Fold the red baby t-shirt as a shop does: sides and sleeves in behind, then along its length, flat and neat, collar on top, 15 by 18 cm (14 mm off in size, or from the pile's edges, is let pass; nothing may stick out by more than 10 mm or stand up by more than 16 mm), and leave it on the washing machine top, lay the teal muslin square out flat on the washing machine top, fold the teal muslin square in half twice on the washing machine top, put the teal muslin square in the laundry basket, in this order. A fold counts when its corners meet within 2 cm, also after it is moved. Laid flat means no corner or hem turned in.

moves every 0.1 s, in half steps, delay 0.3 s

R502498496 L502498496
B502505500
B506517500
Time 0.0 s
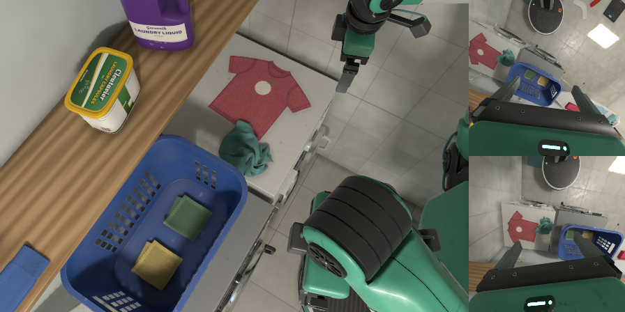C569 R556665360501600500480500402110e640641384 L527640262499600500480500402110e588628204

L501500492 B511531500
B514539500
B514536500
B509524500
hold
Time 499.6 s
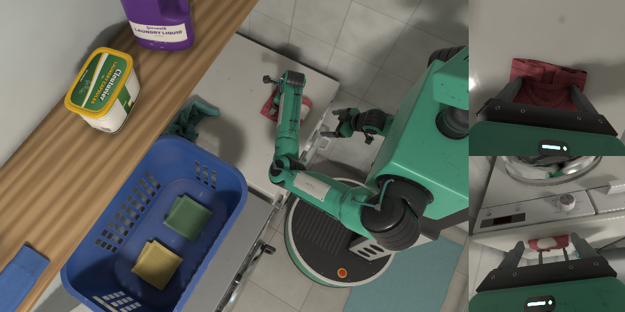C569 R589839413443574535449500414098e707797360 L544851441482598511551499586102e541791343

L530508478
L530508478
L530508478498502500500
L528508480
L528508480
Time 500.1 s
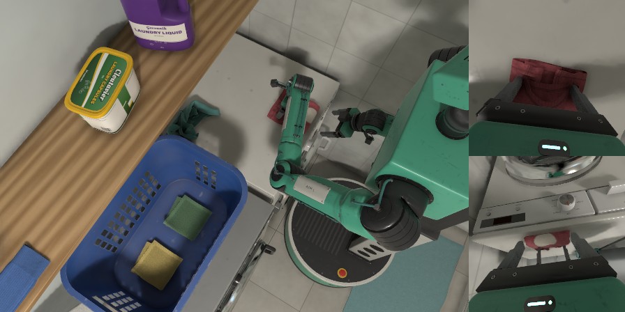C569 R589839413443574535449500414098e707797360 L551851437482598511551499586102e542795340

L528508480
L528508480
L526508482
L524508482
L521508484496500500500
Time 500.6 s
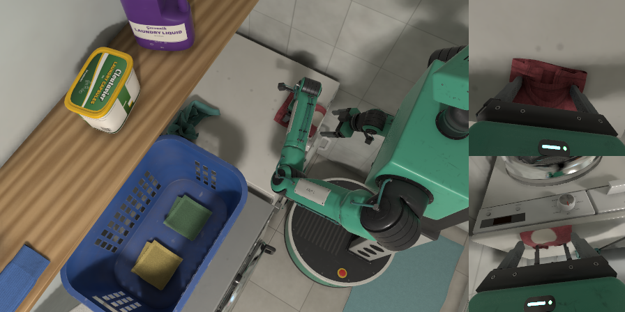C569 R589839413443574535449500414098e707797360 L557851433482598512551499586102e543797337

L521508484
L519506486
L517506487
hold
hold
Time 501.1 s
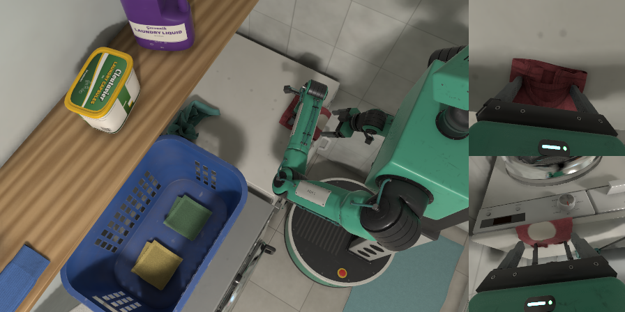C569 R589839413443574535449500414098e707797360 L562851430482598511551500586102e544799335

L502506494
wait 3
R504502502 L504506498
R505504506 L506506502
R507506513 L509506507
R507508515 L511506511
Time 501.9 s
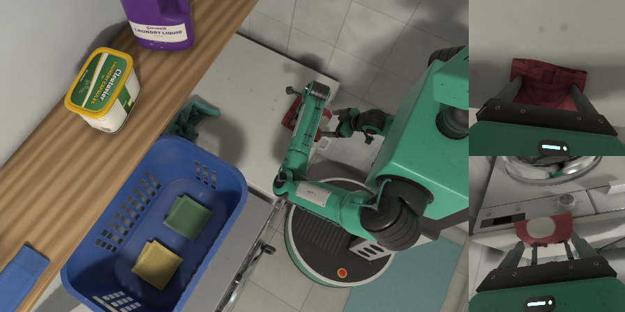C569 R589839414443574535449500414098e707797360 L564851430482598511551500586102e544799335

R509510515 L511506513
R511510517 L511506511
R511510517 L511506511
R509510515498498500500 L511506513
R509508515 L511506513
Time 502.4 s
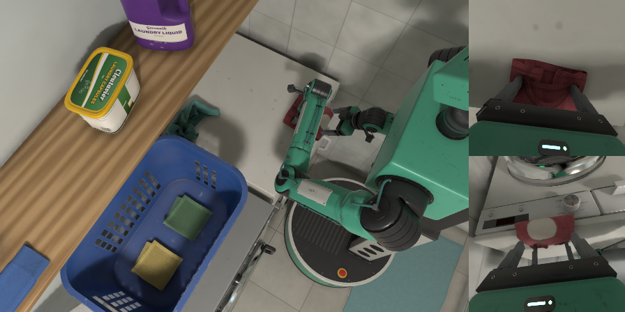C569 R590841417442574535449500414098e709798364 L566851432482598511552500586102e546798338

R507508515500500500500 L509506511
R507508511 L509506509
R505506508 L507506507
hold
hold
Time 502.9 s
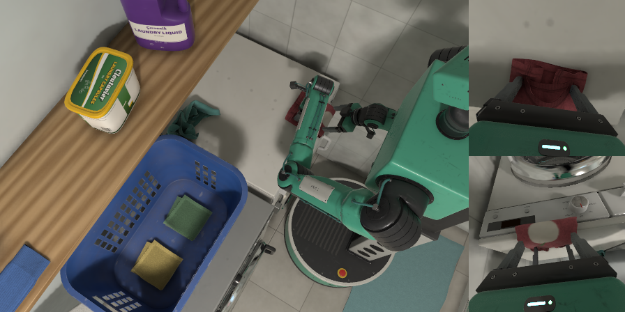C569 R593844421442574534449500414098e711798369 L568851436482598511552500586102e549798341

hold
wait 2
R502502498
R502506498
R504510498
R504512498
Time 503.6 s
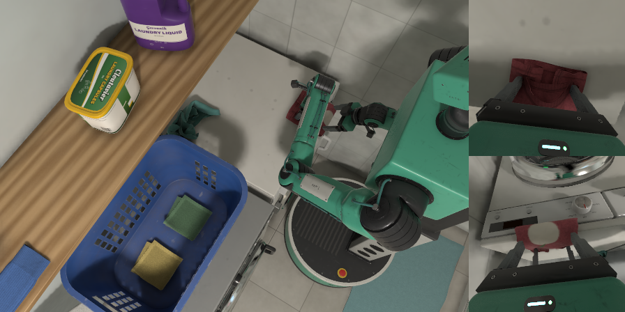C569 R593845422442574534449500414098e711798370 L569851437482598511552500586102e549797342

R502514498
R500514498
R500514498
R502514498
R502514498
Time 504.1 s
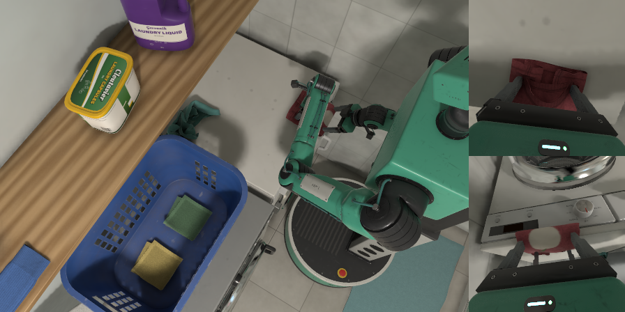C569 R593848422442574534449500414098e711798370 L569851437482598511552500586102e549797342

R500514498
R500516500
R498514500
R498512500
R498512500
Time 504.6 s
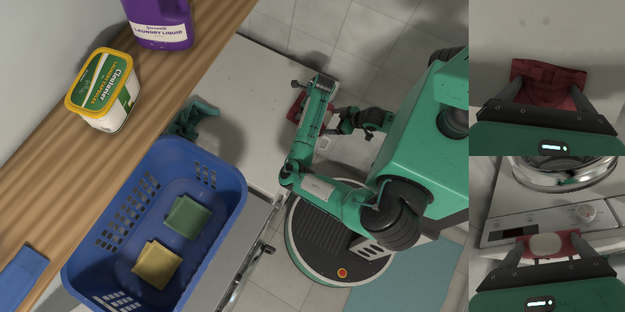C569 R593853422442574534449500414098e711799370 L569851437482598511552500586102e549797342

R498510502
R498508502
hold
hold
hold
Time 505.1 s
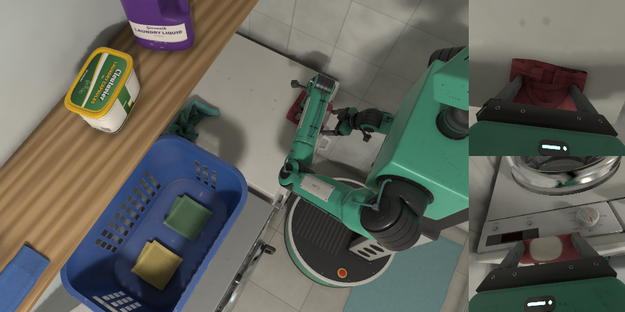C569 R592856423442574534449500414098e710800370 L569851437482598511552500586102e549797342

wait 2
R504498496
R509496493
R511494491
R511494493
R509494493 L502506496498498500500
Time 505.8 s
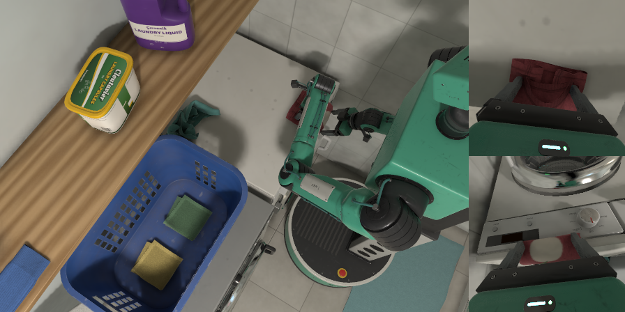C569 R593856422442574534449500414098e710799370 L569851437482598511552500586102e549797342

R509496493 L504506496
R509496493 L504506496500498502500
L506506495
L509506491
R502500498 L511506489
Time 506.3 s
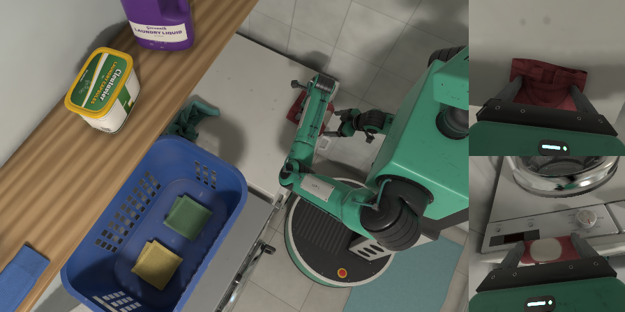C569 R596855421442574534449500414098e712797368 L569851436482598511551500586102e549798342

L513506487
R500502498 L515506487
hold
R498502500 L505506492
R496502500 L502506494
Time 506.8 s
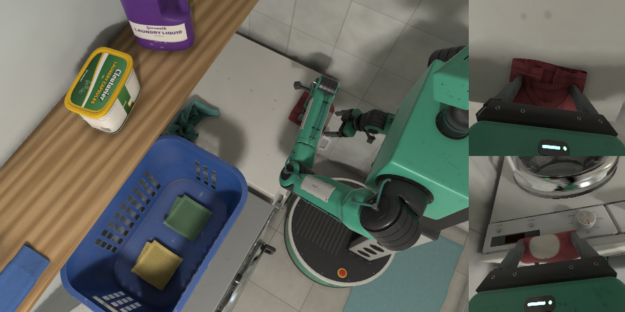C569 R596855421442574534449500414098e713797368 L572850435482598511550500586102e550799341

R494502501
R494502503
R492502505
R490504505
R488504505
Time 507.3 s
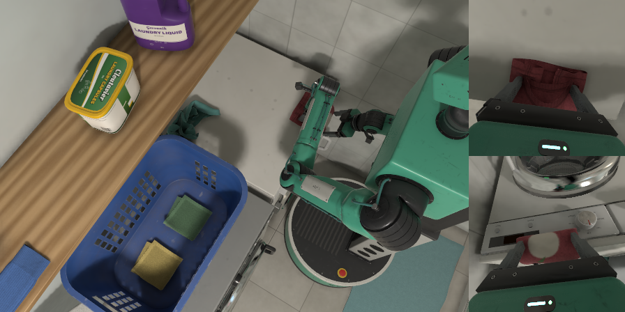C569 R595856421442574534449500414098e711798369 L572850435482598511550500586102e550799341

R490502505
R490502505
R490502505
R492502505
R496500502
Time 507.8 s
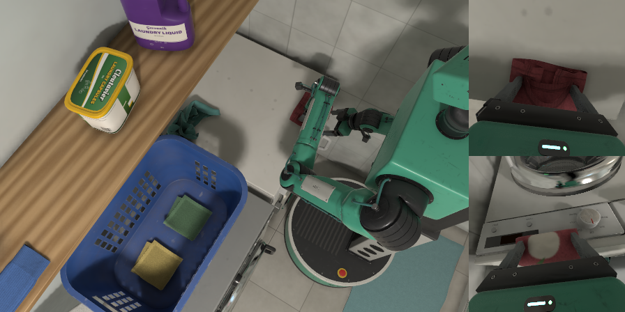C569 R591857423442574534449500414098e709801371 L573850435482598511550500586102e550799341

hold
hold
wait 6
R498498500502502500500
hold
R496498500
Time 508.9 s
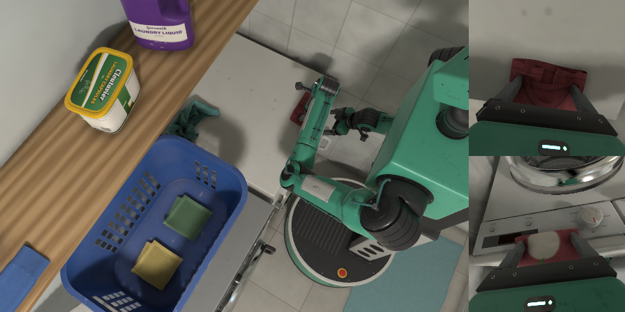C569 R590857424442574534449500414098e708802371 L573850435482598511550500586102e550799341

hold
R498498502
hold
R498498500
hold
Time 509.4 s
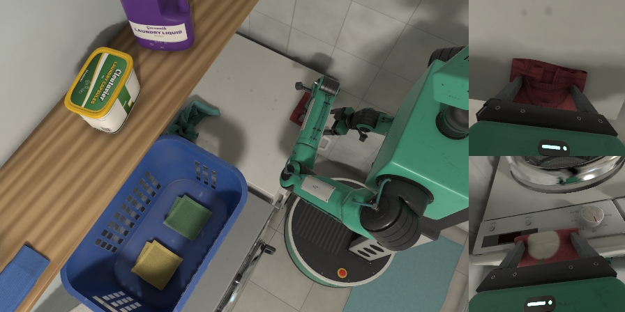C569 R590857424443574535449500414098e707802371 L573850435482598511550500586102e550799341

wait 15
R500496498 L498506496
R500492498 L496506498
R498490498 L494506500496502500500
R498488500 L492504499
R498488500 L492504501
R500488500 L492506501
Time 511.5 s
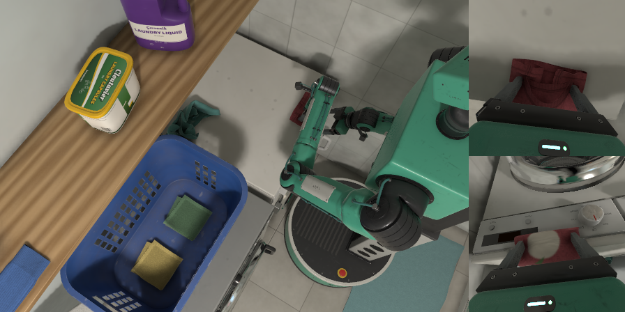C569 R590856424443574535448500414098e706802371 L572850435483598510551500586102e550799341

R500490498 L492504499
R498488500 L492504499
R496488500 L492506499
R496488502 L492504499
R494490501 L490504499
